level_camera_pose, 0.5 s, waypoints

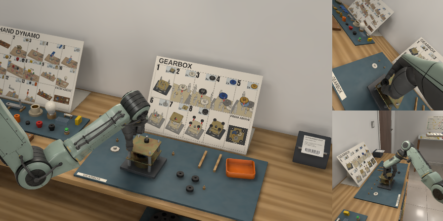R -80 963 1329, 1 100 1, -3 -1 100, 9, tips 20 37 149, 21 77 150, 9 54 75, -13 52 67. Camera 1944, 2 53 85, 100 -4 0
R480741582501600501497499600009t500500500i500500500m500500500r500500500

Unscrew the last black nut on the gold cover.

R480741582500600501494499600012t500498500i500503500m500499501
